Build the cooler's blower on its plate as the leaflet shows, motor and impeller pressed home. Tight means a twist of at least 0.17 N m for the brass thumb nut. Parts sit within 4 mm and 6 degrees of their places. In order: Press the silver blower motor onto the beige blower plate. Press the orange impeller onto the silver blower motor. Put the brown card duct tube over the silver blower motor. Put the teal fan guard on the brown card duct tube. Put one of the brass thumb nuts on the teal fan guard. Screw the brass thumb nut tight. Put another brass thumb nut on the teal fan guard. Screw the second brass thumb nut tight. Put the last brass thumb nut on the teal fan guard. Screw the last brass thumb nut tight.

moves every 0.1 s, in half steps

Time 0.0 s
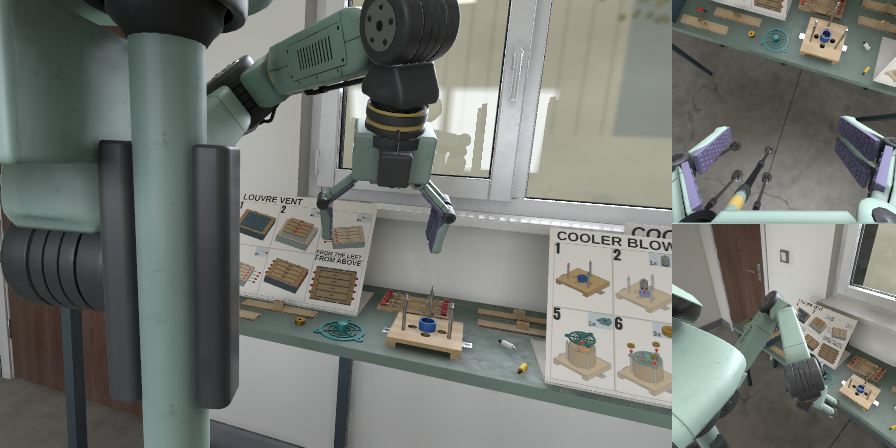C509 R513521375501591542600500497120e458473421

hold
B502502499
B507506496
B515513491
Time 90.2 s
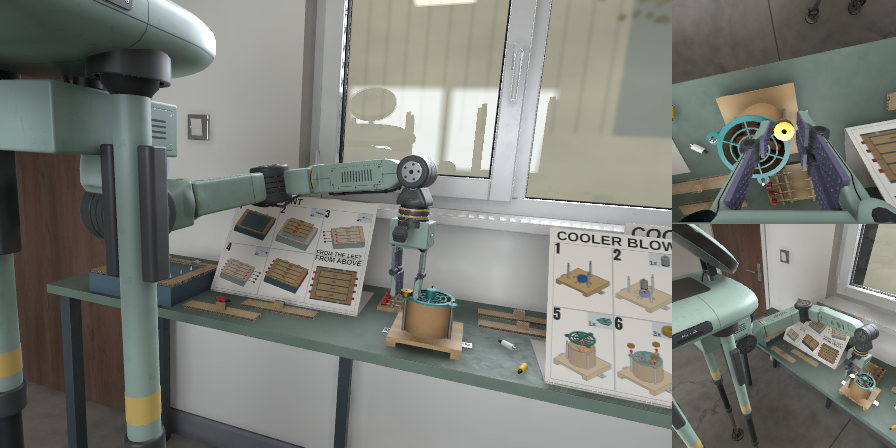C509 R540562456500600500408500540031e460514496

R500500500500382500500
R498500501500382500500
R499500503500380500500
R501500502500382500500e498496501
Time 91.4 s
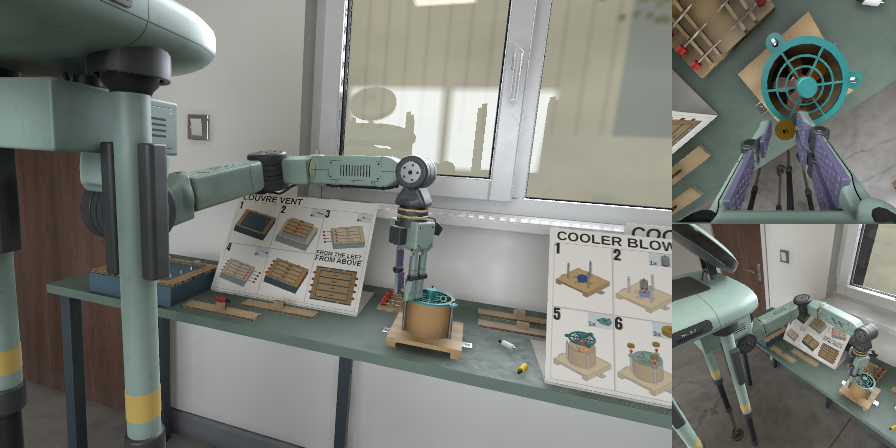C509 R540563456500600500564500423031e458506495

R500500500500382500500e497490499
R500500500500382500500
R499500498498382501500
R499498498500382500500
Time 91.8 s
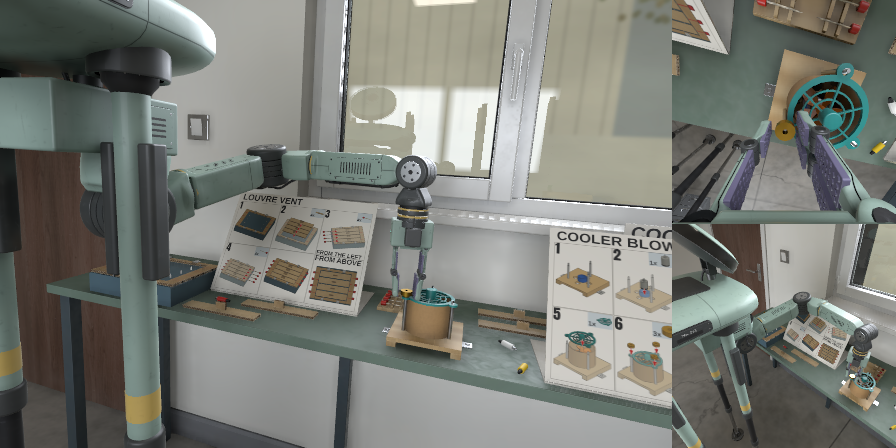C509 R540562456500600500600500503031e458502495

R500500500500388500500
R502500499500406500500
R500500500500434500484
R499498498500488500500
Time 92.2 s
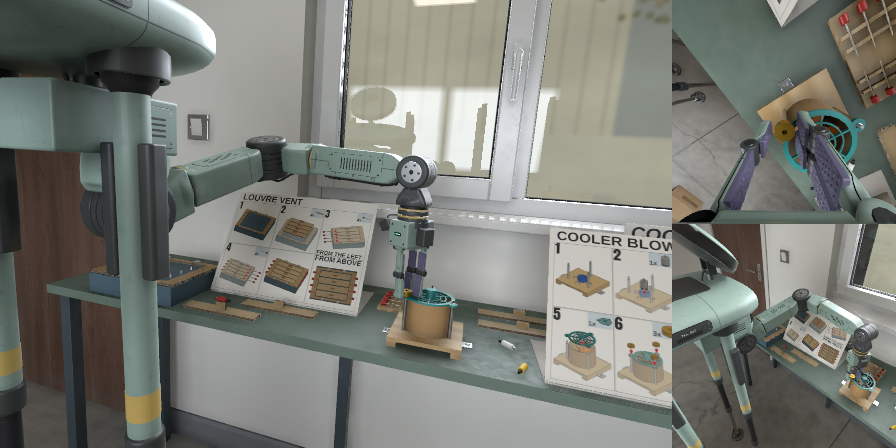C509 R540562456500600500575500566030e457498494

R498500501500540500500
R500500500498584501500
R500500500498610501500
R497500499500618500500
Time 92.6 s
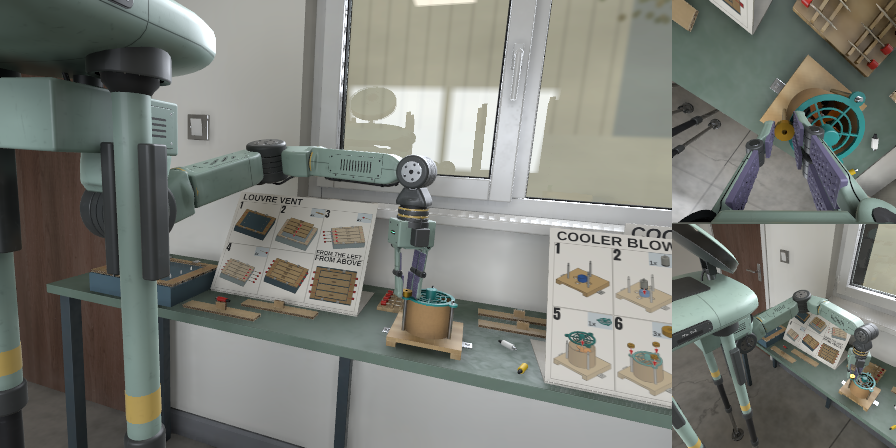C509 R540562456500600500598500520022e458501494

R497500499500620500500e502528506
R497500499500618500490
R497500499500618500500
R497500499501620502500
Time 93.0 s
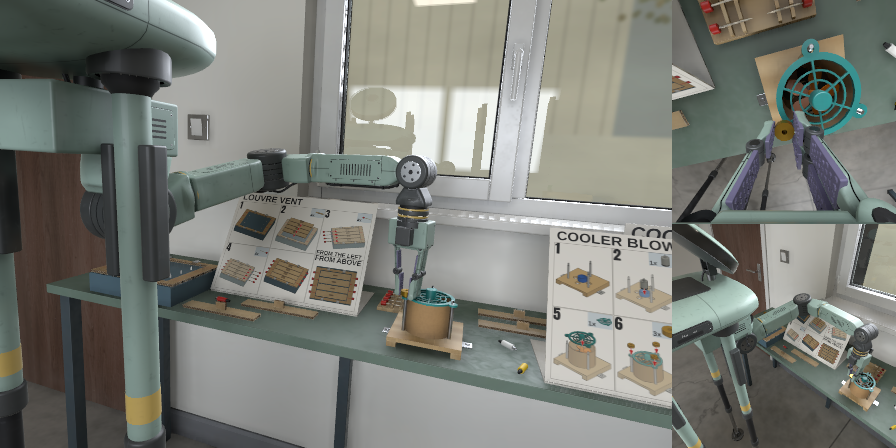C509 R540562456501600500577500437022e458506495

R498500501501622502500
R498500501499622503500
R498500501501620502500
R498500501500620500500
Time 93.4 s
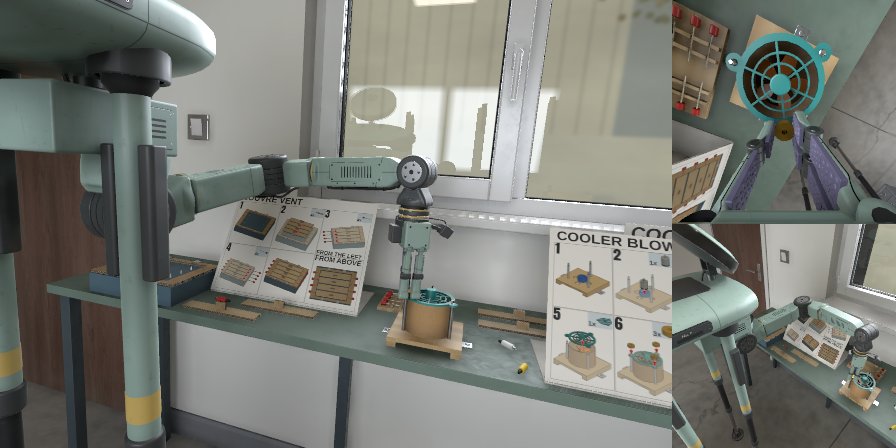C509 R540562456500600500498500400022e459509496

R498500501500620500500
R498500501501622502500
R498500501501622502500
R498500501500622500500e503518501
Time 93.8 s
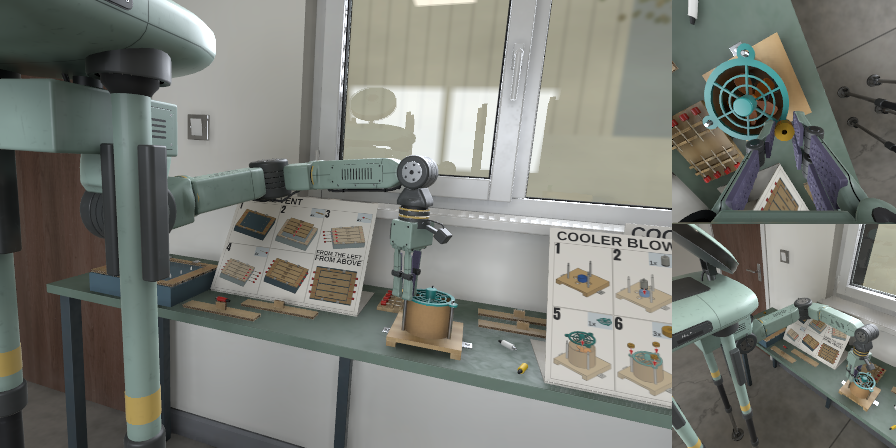C509 R540563456500600500421500438022e459511496

R499498503500622500500
R499498503500620500500
R499498503500620500500
R500498500500620500500
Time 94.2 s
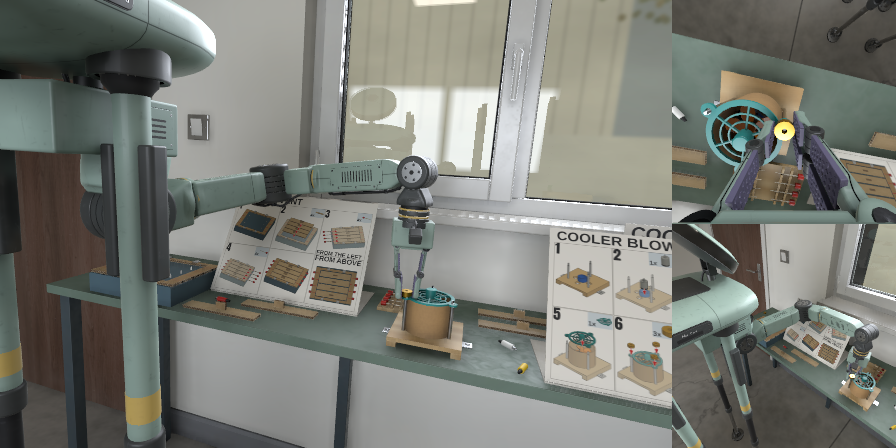C509 R540563456500600499403500523023e460514496

R497498499500622500500
R498498501500620500500
R500498500500620500500
R497498499500622500500
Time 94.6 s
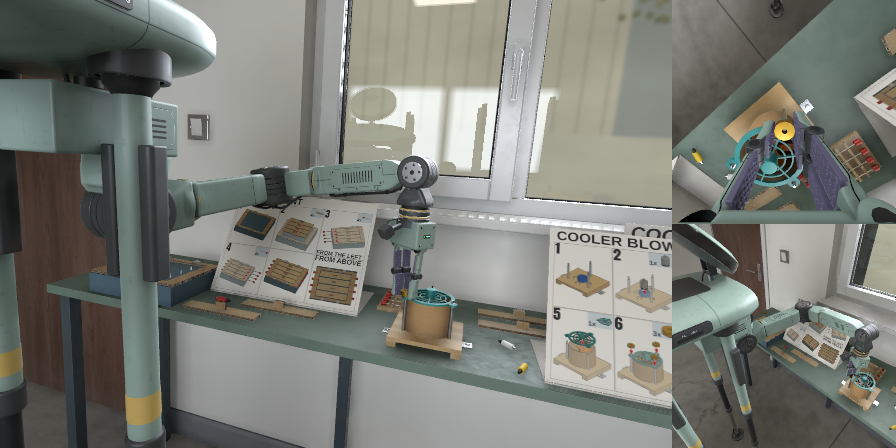C509 R540563456499600500448500585023e460515496

R498498501499614498500e499514503
R500498500500594500500
R499498498500570500500
R498498501500540500500
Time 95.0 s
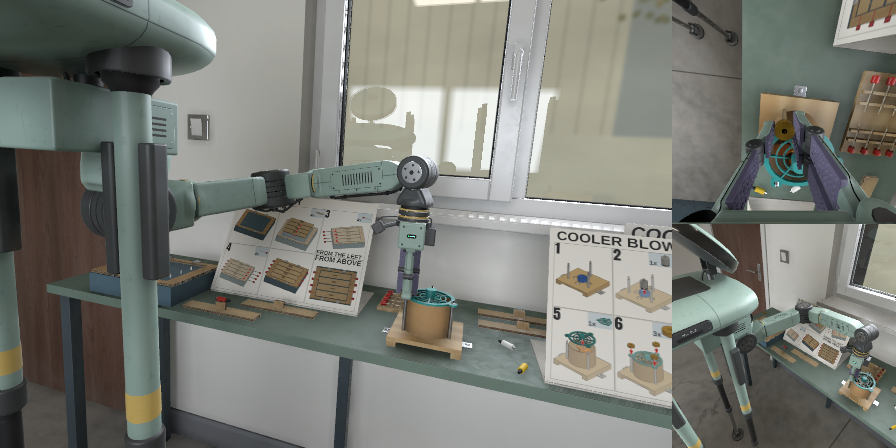C509 R540563456500600500526500596023e460517496

R498498501
hold
hold
hold
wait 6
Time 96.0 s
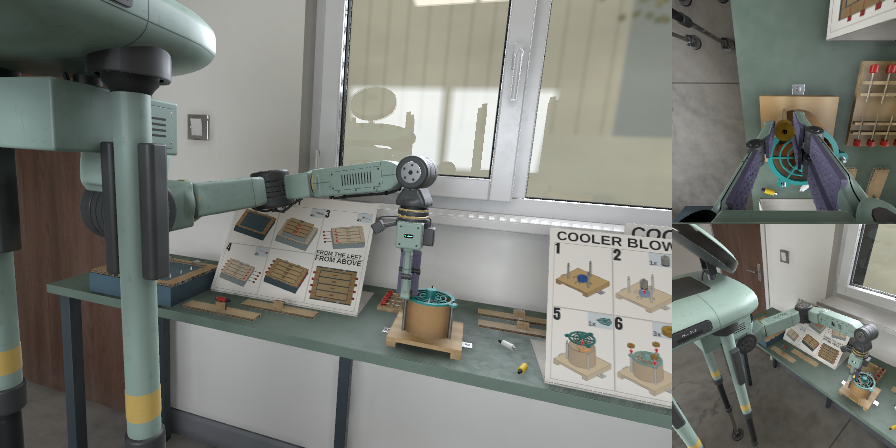C509 R540563456500600500532500595022e460517496

R500498500500472500510
R500498500500438500509
R500498500500410500500
R500500500500392500500
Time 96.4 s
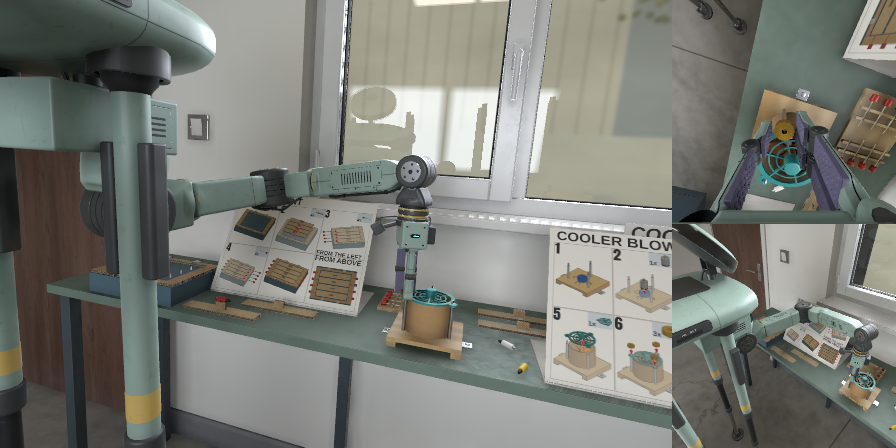C509 R540562456500600500492500600031e460516496

R500500500498384501500
R500500500498382501500e498500501
R501500502500382500500
R501500502500380500500
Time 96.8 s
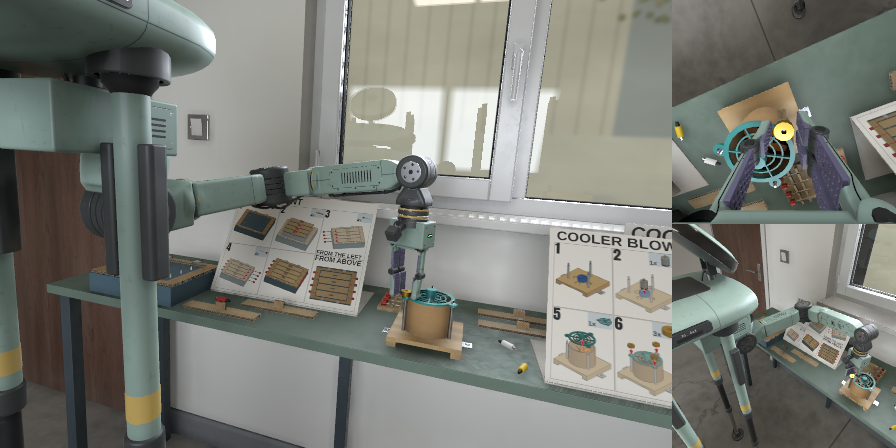C509 R540562456500600500418500557031e460515496

R501500502500382500500
R500500500500382500500
R500500500500382500500
R500500500500382500500e498498501
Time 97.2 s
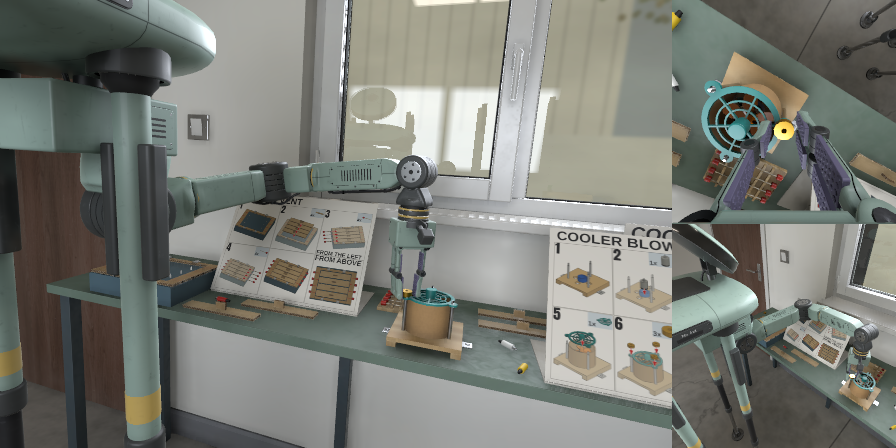C509 R540562456500600500404500472031e459512496

R500500500500382500500
R500500500500386500500
R499500503500402500500
R499500503500428500484
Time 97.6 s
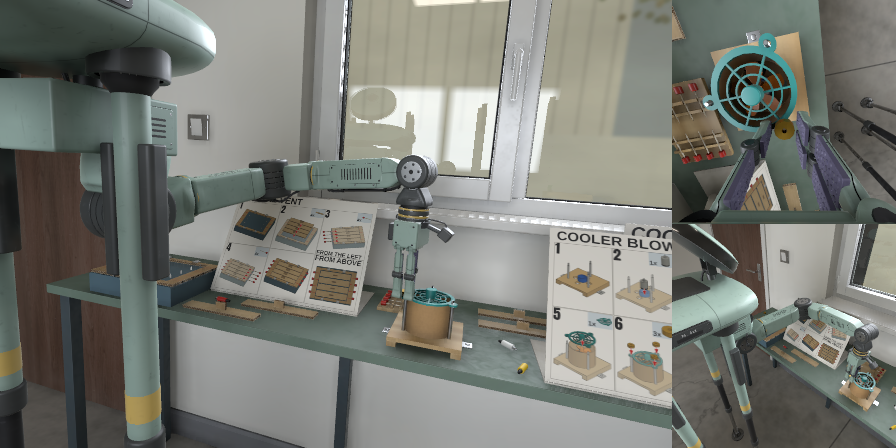C509 R540562457500600500456500410031e459511496

R500500500500480500500
R499500498500532500500
R499500498500574500500
R500500500500600500500
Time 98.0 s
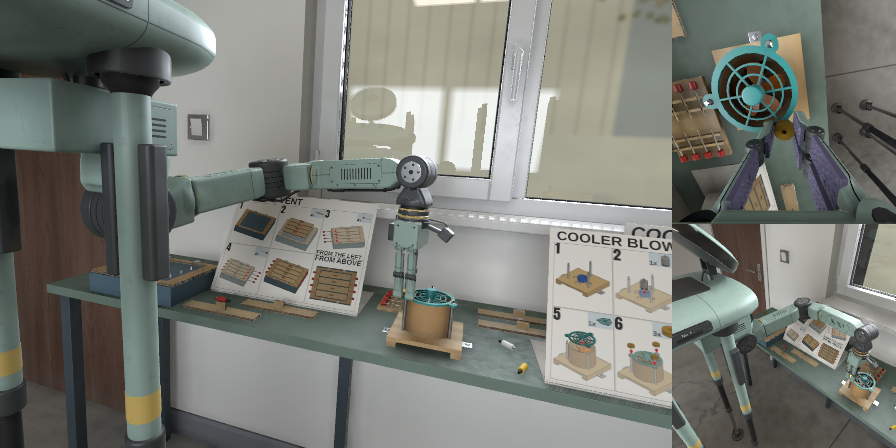C509 R540562456500600500444500417023e459511496

R498500501500610500500
R499500503500612500500
R500498500501610502490
R498498501501608502500
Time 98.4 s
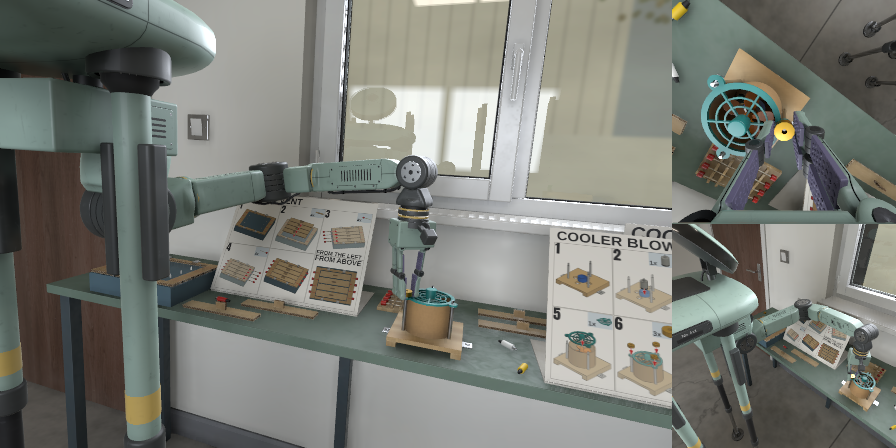C509 R540563456500600500401500484023e460513496

R499498503500588500500
R500498500500566500500
R497498499500536500500
R498498501
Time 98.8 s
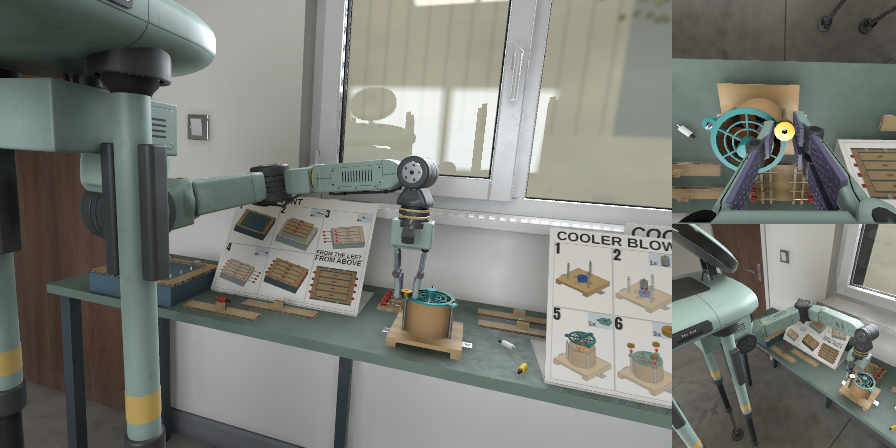C509 R540563456500600500405500532022e460514496

R498498501500504500500e502506499
hold
hold
hold
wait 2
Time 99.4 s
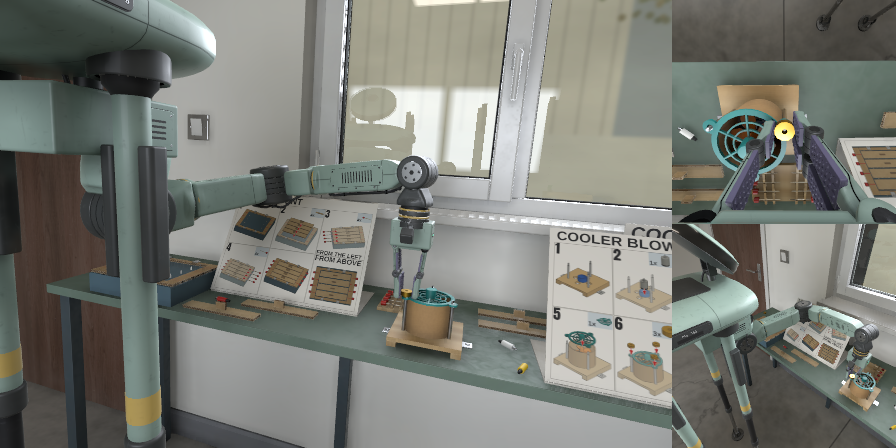C509 R540563456500600500406500534022e460515496

hold
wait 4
R498498501500520500500
R498498501500546500500
R498498501500574500500
